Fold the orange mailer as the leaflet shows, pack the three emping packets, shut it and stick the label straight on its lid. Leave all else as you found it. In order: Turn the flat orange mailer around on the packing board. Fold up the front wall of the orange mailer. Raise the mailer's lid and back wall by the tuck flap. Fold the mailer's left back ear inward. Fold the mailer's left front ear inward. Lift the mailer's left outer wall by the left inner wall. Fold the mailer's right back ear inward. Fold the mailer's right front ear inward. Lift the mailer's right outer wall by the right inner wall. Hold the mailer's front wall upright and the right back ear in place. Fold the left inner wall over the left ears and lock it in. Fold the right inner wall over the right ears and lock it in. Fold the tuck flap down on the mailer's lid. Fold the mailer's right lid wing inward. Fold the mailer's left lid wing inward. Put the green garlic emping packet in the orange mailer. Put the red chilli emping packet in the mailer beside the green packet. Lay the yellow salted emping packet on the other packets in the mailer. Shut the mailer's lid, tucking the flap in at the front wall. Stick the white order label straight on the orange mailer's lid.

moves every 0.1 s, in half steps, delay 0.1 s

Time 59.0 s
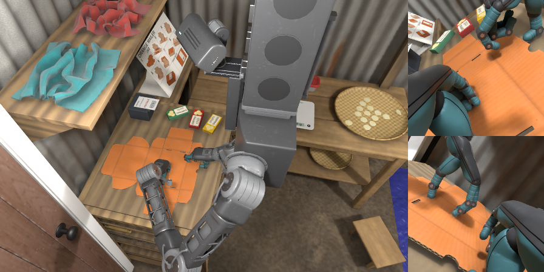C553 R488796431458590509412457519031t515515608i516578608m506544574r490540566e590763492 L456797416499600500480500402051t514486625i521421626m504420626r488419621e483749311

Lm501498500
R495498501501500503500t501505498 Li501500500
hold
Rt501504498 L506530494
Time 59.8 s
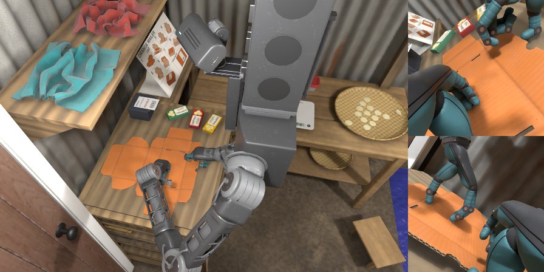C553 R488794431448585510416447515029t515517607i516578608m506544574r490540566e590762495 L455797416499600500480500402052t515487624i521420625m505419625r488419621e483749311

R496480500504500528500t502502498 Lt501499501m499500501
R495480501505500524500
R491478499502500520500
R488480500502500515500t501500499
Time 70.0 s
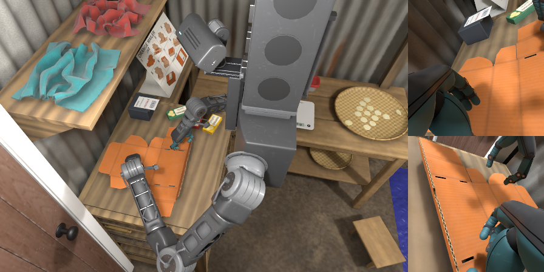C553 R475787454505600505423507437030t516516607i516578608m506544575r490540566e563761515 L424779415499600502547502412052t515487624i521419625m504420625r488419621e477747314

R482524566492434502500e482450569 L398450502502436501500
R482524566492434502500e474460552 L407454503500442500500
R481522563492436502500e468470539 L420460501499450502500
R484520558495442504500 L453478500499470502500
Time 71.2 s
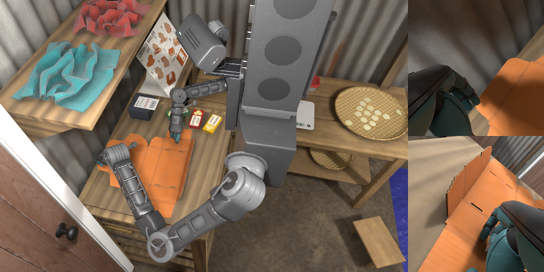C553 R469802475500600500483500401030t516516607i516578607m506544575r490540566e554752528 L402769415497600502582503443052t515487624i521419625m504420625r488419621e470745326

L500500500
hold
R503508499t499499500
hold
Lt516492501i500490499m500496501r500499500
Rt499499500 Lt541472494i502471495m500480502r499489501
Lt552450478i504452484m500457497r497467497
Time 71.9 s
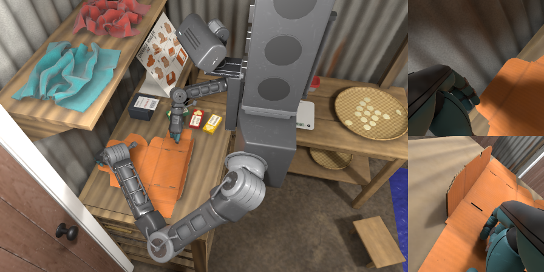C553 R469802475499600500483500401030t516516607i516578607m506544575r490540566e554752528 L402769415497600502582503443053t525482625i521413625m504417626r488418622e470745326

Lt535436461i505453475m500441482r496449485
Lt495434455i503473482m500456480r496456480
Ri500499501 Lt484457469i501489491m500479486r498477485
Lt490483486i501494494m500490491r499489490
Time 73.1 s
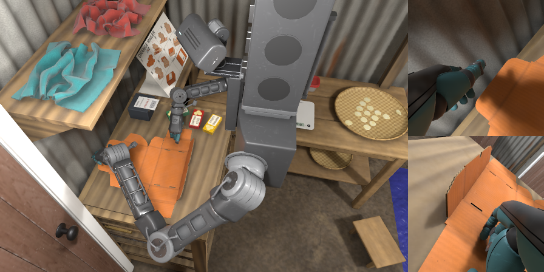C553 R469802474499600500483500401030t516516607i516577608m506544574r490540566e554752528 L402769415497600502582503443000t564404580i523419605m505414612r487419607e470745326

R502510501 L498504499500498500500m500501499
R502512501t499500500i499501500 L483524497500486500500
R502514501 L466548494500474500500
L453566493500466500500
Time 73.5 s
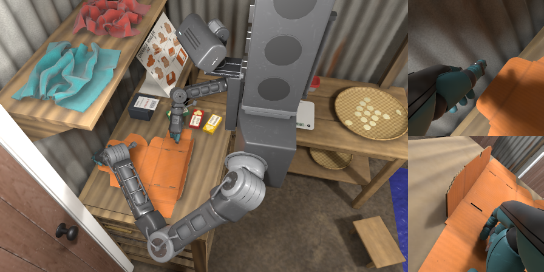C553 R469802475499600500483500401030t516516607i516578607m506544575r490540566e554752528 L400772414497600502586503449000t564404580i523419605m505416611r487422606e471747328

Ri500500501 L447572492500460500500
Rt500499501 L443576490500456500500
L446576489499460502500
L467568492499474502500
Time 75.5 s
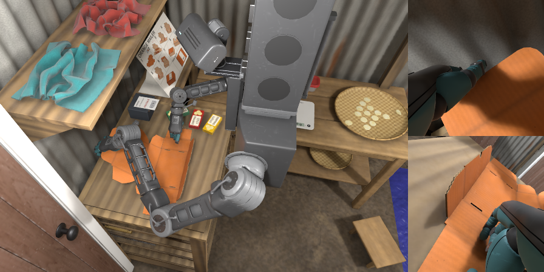C553 R469802474499600500483500401030t516516607i516577608m506544575r490540566e554752527 L405766429495600501598505483000t564404580i523419605m505416611r487422606e469749346

L597420481
L611432478498500496500r500500499
L617444479499500495500
L608462483497500493500e502504501
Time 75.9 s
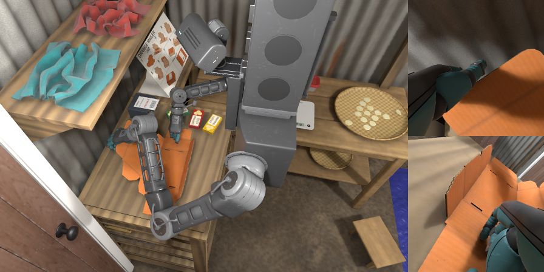C553 R469802474499600500483500401030t516516607i516578607m506544575r490540566e554752527 L426750425495600501598505483000t564404580i523420605m505416611r487421606e471750345

L594478486497500493500e458452468
L585486486498500492500e425398442
L594496479495500488500e424376443
L618510477496500484500e440380464
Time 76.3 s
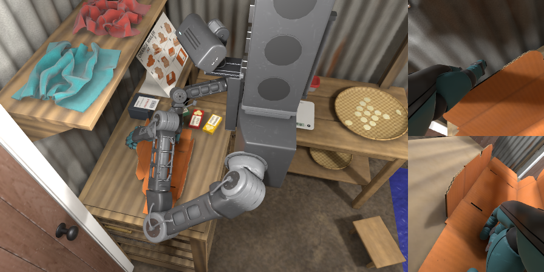C553 R469802474499600500483500401030t516516607i516578607m506544574r490540566e554752527 L446745422499600500599501483000t564404580i523420605m505416611r487421605e459734336

L629526475495498481500e457404486
Rt500499500 L628540473493498477500r501501500e475442506
L620552478491498476500e483464520
L611564482491498476500e485468526
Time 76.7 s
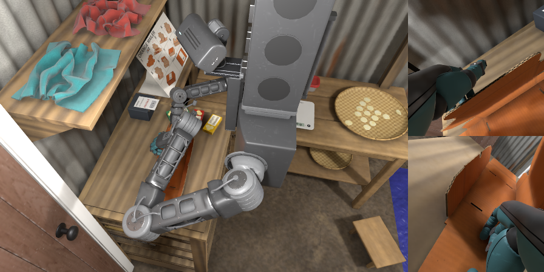C553 R469802475499600500483500401030t516516607i516578607m506544575r490540566e554752527 L473751417512599496598488484000t564404580i523420605m505416611r487421605e453720336

L593570485493498477500r500501501e486466524
L573568487493498480500r499500501e487472518
Ri499502501 L527526493497500489500e487452506
Rt500498501 L465458505503500502500e487430483
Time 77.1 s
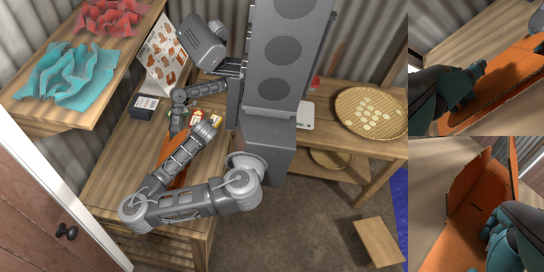C553 R469802475499600500483500401030t516516607i516578607m506544575r490540566e554752527 L491764414526596492595473486000t564404580i523420605m505416611r487422606e450712340

L408412510507502516500e493422461
L369406508507502523500e503432441
R503506499 L347424500507502527500m501500501e511440427
R503492499 L336448491507500527500e517458421
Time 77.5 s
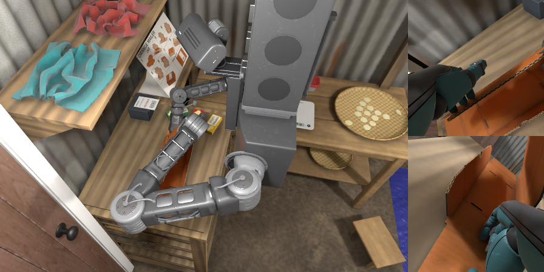C553 R469802475499600500483500401030t516516607i516578607m506544574r490540566e554752528 L469748416514599496598486484000t564404580i523420605m505416611r487422606e450697329

R503472499 L350458471506500522500e526474418
R500450500e498486503 L384454445m499500499e535478409
R500440500t500501499i500499499e494484510 L422460416501500505500e548490396
R501434498i500498499 L455478392e566510381
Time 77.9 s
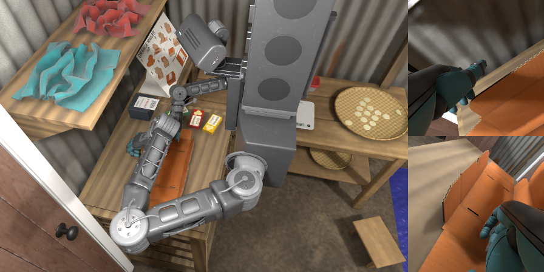C553 R469796475500600500483500401032t516515608i516580608m506544575r490540566e554751529 L443739410502600499599498484000t564404580i523420605m505416611r487422606e455693315

R502442501 L478494401e566512397
R502470501i500499500 L493502445500500500500e540504445
hold
hold
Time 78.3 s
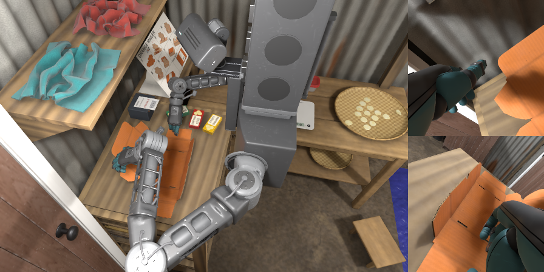C553 R469785475500600500483500401030t516516607i516578608m506544574r490540566e552748531 L437736392501600500599499483000t564404580i523420605m504416611r487422606e467694296

hold
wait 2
R498500499
R497500498
hold
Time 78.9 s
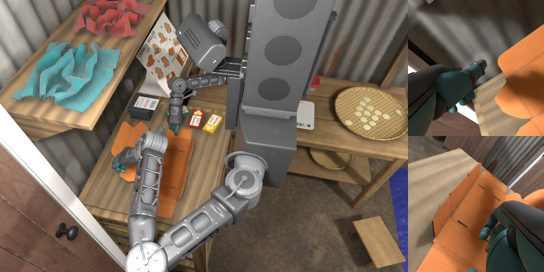C553 R469785475500600500483500401030t516516607i516578608m506544575r490540566e552748531 L437736392501600499599499484000t564404580i523420605m504416611r487422606e466694296

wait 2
Rt500500501i500501501
Rt501496507i500506509m500500508r500499504
Rt504488514i501516516m499507529r500499521
Rt499479515i503520514m498534546r498523548
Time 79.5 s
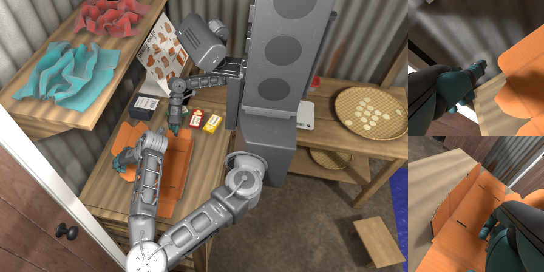C553 R469785474500600500483500401035t517513612i516583614m506543580r490539569e552748531 L437736392501600499599499484000t564404580i523420605m504416611r487422606e466694296

Rt497478508i505518506m498554538r498558549
Rt498485502m499548519r498559530
Rt499493499i502505499m500530503r500541506
Rm500514500r500518498
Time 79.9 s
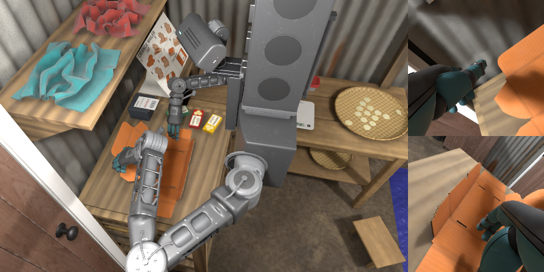C553 R469785474500600500483500401096t515488623i520605624m504600626r487599623e552748531 L437736392501600499599499484000t564404580i523420605m504416611r487422606e466694296

hold
Rm500502500 Lt501502501i500499502
Lt511518511i499495510m500498503r500499501
Lt508548531i498485518m500493508r500493507
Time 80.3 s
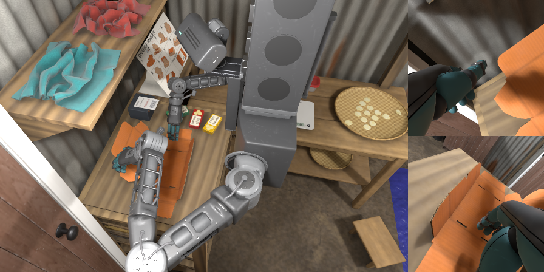C553 R469785474500600500483500401096t515488623i521606624m504606626r487606621e552748531 L437736392501600499599499484000t568409583i523418609m504415612r487422606e466694296

Lt483576541i498478515m500487511r501483513
Lt445582532i499483507m500482510r501477512
Lt448556514r501481507
Lt469533499i500498500m500493502
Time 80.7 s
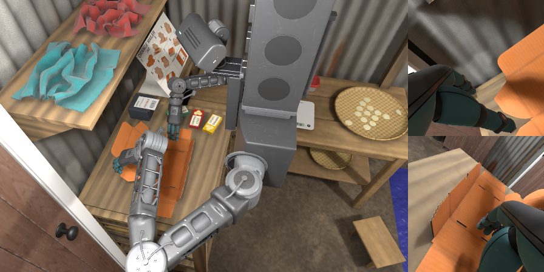C553 R469785474500600500483500401096t515488623i521606624m504606626r487606621e552748531 L437736392501600499599499484079t538491627i521395624m504398624r487399620e466694296

Lt490515496m500498501
Lt493507498r500499500
hold
hold
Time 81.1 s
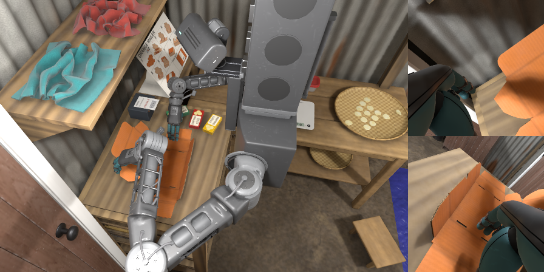C553 R469785474500600500483500401096t515488623i521606624m504606626r487606621e552748531 L437736392501600499599499484096t517512623i521394624m504394625r488393622e466694296

hold
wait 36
R485502466500494500500t500510502i500492502m500494500r500495500 L495518497502500501500t500495501i500508501m500506500r500506500
R472506430500488500500t500509502m500499500r500492500 L490536494506500501500t500489501i500516501m500512500r500512500
R462508400500484500500t500522503i500486503m500495500r500493500 L487548490508500502500t500488501i500514501m500512500r500512500
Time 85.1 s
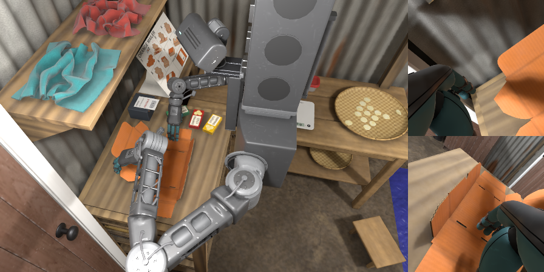C553 R467786470500600500486500401094t515493624i521602625m504603626r488603622e546751527 L436739392500600500599500483095t515509624i521400625m504398625r488397622e468696295

R458508391500482500500t500503500i500496500m500496500r500495500 L487552490508502502500t499487500i500512500m500512500r500512500
R454506386500482500500t500498499 L487558490509502505500t499488500i500511500m500512500r500512500
R455506387500482500500m500496500 L486562489509500505500t500488500i500504500m500512500r500512500
R461506398500484500500t500511501i500495501m500496500e425520427 L486564489510500503500t500495500i500504500m500505500r500505500
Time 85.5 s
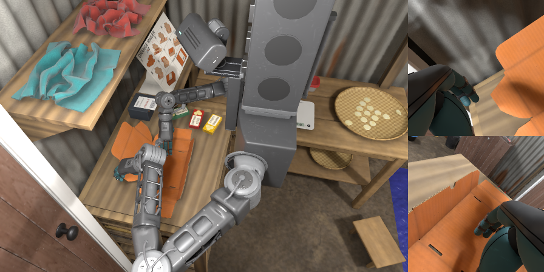C553 R458787447500600500499500400083t515500625i521595626m504599626r488597621e527758513 L433750390498600506598503483062t515492624i521417625m504414625r488414622e472701291

R465510414499486502500t500499500i501500500e441514435 L483564490510500503500t500496500m500504500r500503500
R477526449499492502500m500499500 L485564491510500503500t500493500i500506500
R483542485i500503499 L486564489510500503500t500498500i500501500e517516487
R489542503 L486564489510500503500t501491499i500505499m500503499
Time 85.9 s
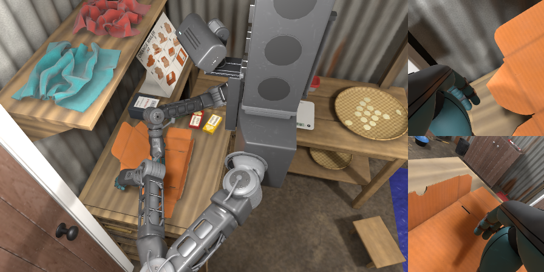C553 R452791432500600500507500400081t515500625i521595626m504596626r488597621e519760504 L430764388496599512598506483050t515485624i521421625m504420625r488418622e476706288

R489532503 L484562488510500503500t500502500i500499500m499500500
R495516501500500500500 L485564491510500503500m500499500
R499506502 L485562491510500503500
L486560492510500503500
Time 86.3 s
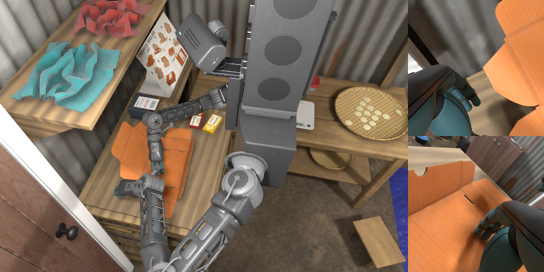C553 R450797432500600500507500400082t515498625i521596625m504596625r488597621e519761503 L426777386494598519598510483050t515485624i521421625m504420625r488419622e478711287

L486556489510500503500t500501500
L489550491507502504500
L491542492505500503500e502510501
L495526497503500502500
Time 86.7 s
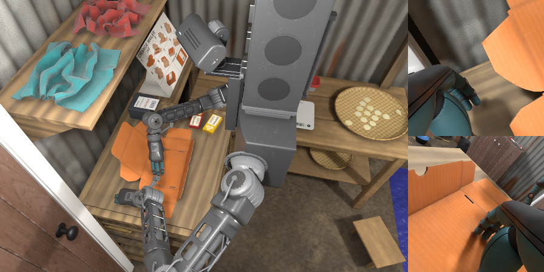C553 R450797432500600500507500400083t515498625i521596625m504596625r488597621e519761503 L424788384492597524598513483051t515486624i521420625m504420625r488419622e480714286

hold
hold
hold
hold
hold
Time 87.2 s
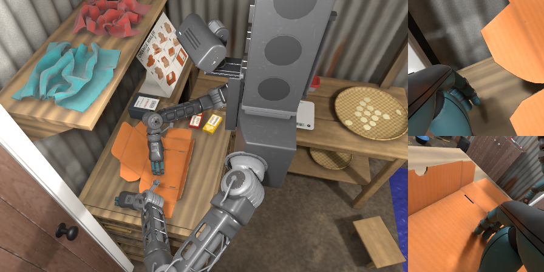C553 R450797432500600500507500400083t515498625i521596625m504596625r488597621e519761503 L423791384491596526598514483051t515486624i521420625m504420625r488419622e480714287

L497498501
hold
hold
hold
R484500504
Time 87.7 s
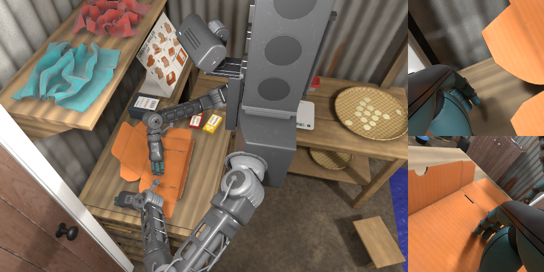C553 R450797432500600500507500400083t515498625i521596625m504596625r488597621e519761503 L423791384491596526598514483051t515486624i521420625m504420625r488419622e480714287

R468500511
R456500516500502500500
R456500516
R459500515500502500500
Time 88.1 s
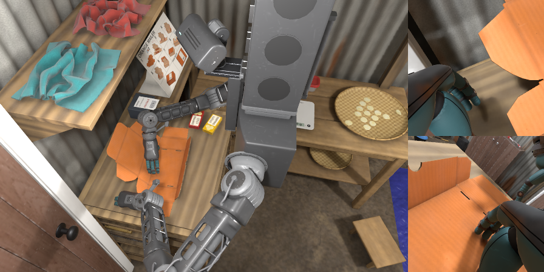C553 R442797435500600500507500400083t516498625i521596625m504596625r488597621e514759501 L423791384491596526598514483051t515486624i521420625m504420625r488419622e480714287

R468500514500502500500
R494496506
R522490502500506500500
R553488517500528500500
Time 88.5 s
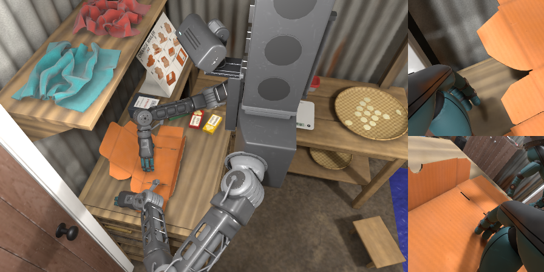C553 R439796437500600500506500400083t515498625i521596625m504596625r488597621e512758501 L423791384491596526598514483051t515486624i521420625m504420625r488419622e480714287

R568492538500546500500
R559502542500536500500
R536512529
R515518514
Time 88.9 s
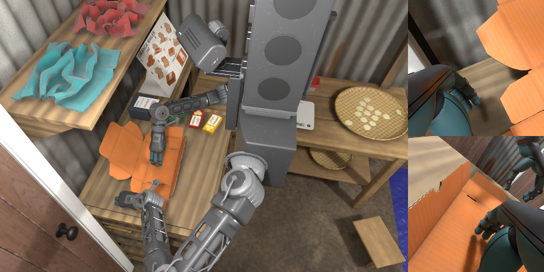C553 R452796444500600500482500402083t515498625i521596625m504596625r488597621e530761511 L423791384491596526598514483051t515486624i521420625m504420625r488419622e480714287

R507522504500500500500
R500520500
R502524501
R502526501
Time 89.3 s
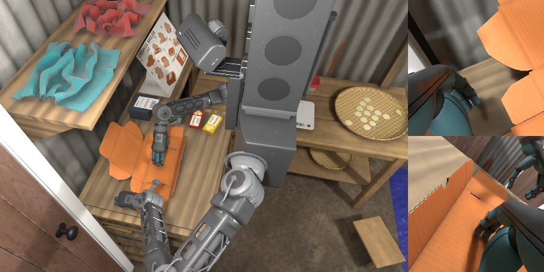C553 R452798444499600499481499402083t516497625i521596625m505595625r488597621e531761511 L423791384491596526598514483051t515486624i521420625m504420625r488419622e480714287

Rt499501500m499502501
Rm498503501
Rt498502500
Rt498503500 L502500501
Rm497504502 L507508516500498500500
L509516531
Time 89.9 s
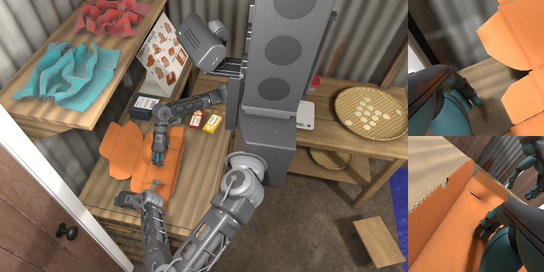C553 R452798444499600499482499402084t516496624i521596625m505594624r488597621e531761511 L423791384491596526598514483051t515486624i521420625m504420625r488419622e479715288

Rt498504500 L513520540501496498500
Rm497505502 L512518538
L517512534500498500500
Rt497504501m497505502 L521502524
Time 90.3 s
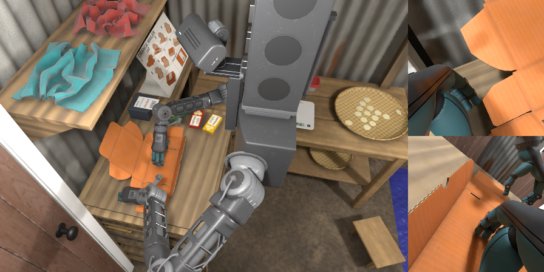C553 R452798444499600499482499402083t516497624i521596625m505595625r488597621e531761511 L425795392491596526598513486051t515486624i521420625m504420625r488419622e475721294

L531484511496500502500
L538470502492500502500
Rm496505502 L543468507487498502500e488492509
Rm496506502 L540470519483498501500
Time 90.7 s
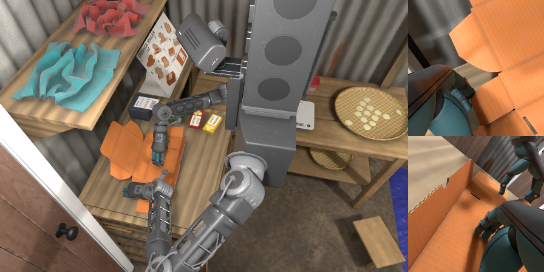C553 R452798444499600499482498402083t515497624i521596625m504595625r488597621e531761511 L432791395489597522598514486052t515486624i521420626m504420625r488419622e474721294

Rt497505501 L540476535480498502500
Rm496507502 L540482547477498503500
L532490556479498504500
L524498558483498501500
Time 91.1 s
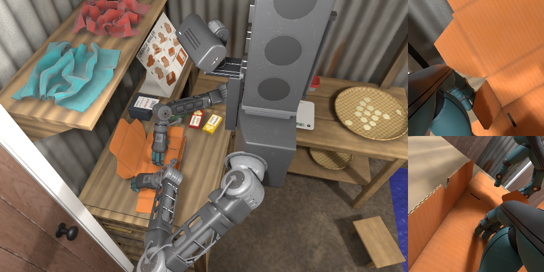C553 R452797444499600498482498402083t515497625i521596625m504595626r488597621e531761511 L440787402487599508598514486052t515486624i521420625m504420625r488419622e466725307

Rm496507501 L517508554e471522571
L509514547e480516558
Rm496508501 L497516540
L489518533
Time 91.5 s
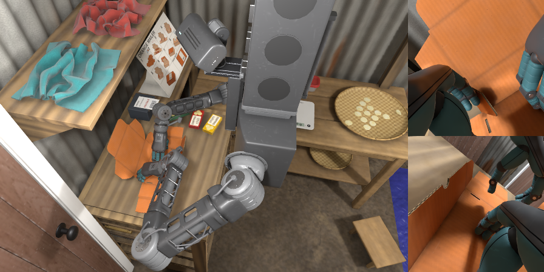C553 R452797444499600498482498402083t515498625i521596625m504595626r488597621e532761511 L442788412487599502598513486052t515486624i521420625m504420625r488419622e462728317

L487518525
L489516514499500502500i500499500
Rt497504500 L502496489
Rm496508500 L517476464
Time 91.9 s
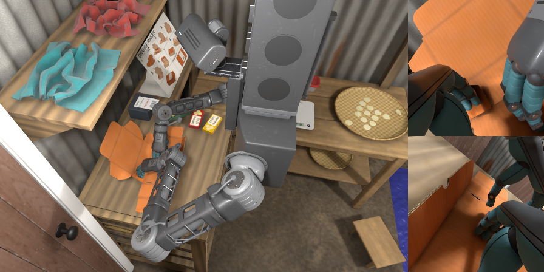C553 R452797444499600498482498402083t515498625i521596625m504595626r488597621e531761511 L440792417486599502598514486052t515486624i521420625m504420625r488419622e461730322

L514472450
Rt497504500m497508500 L502482450e512476449
L489488444505502499500e520470435
L481492438511502497500e532466419
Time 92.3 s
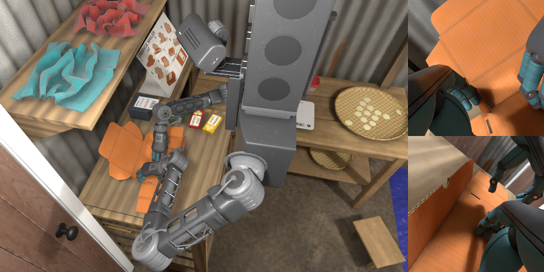C553 R452798444499600499482499402084t515498624i521596625m503597625r488597621e531761511 L442787409486599502598514486052t515486624i521420625m504420625r488419622e463727314

Rm498506501 L473496435518502497500e544466414
L476498442521502496500
L518510443515498495500
R502526501 L566520444506492494500
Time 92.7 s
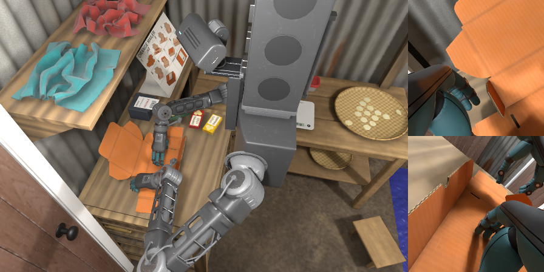C553 R452798444499600499481499402084t515498624i521596625m504597625r488597621e532761511 L437786395488598515598514486052t515486624i521419625m504420625r488419622e474720294

Rm498506501 L589524448504490493500
L582520456501490494500e537502469
Rm498505502 L565516473500488496500e519508488
Rt496504501 L547512491498488496500e504520505
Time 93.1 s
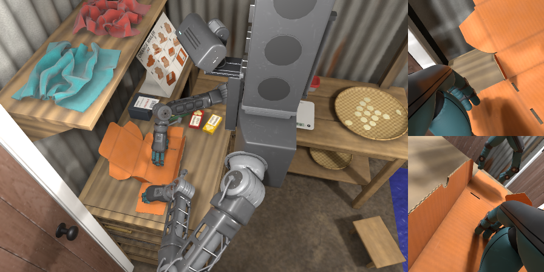C553 R452798444499600499481499402084t515498624i521596625m504597625r488597621e531761511 L454790386491598517599510493052t515486624i521419625m504420625r488419622e482721288

L536512505496488495500e489528522
Rm498505501 L525510517496486495500e477532535
Rm498505501 L508506530
L491500534498494499500
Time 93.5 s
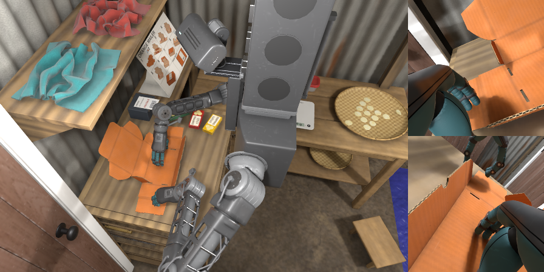C553 R452797444499600499481498402083t515498625i521596625m504597625r488597621e531761511 L461792388493599514600507503052t515486624i521419625m504420625r488419622e479727294

L467490520498480499500
Rm498504501 L450484503498464499500
Rt495504500 L448484502496456500500
L455490508492456498500e469524560
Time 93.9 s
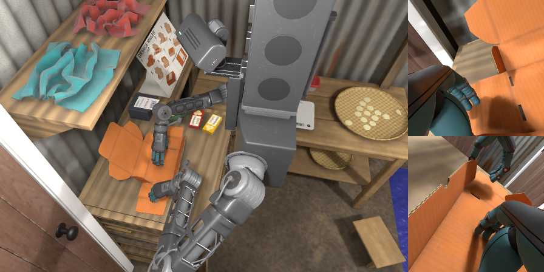C553 R452797444499600499481498402083t515498625i521596625m504597625r488597621e531761511 L453790391491599512598506520053t515488624i521419625m504420625r488419622e473731302

Rt495504500 L464496518490456494500e467528571
Rm499504501 L471498525490458489500t501498500e470528578
L482498534492460486500e474530582
Rt495504500 L492498542493462484500t502499500e462502584
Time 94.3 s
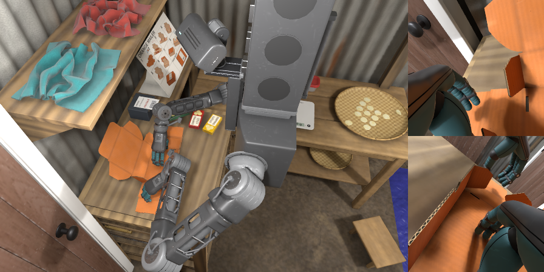C553 R452798444499600499481499402084t515498624i521596625m504597625r488597621e531761511 L446789395495600503587503549053t514487624i521419625m504420625r488419622e467737317

Rm499503501 L503502546499468486500t502499500e459484576
L514504548504478489500e471486560
L526512543506488490500t502500500e483494544
Rm498503502 L529514538505498491500e487492534
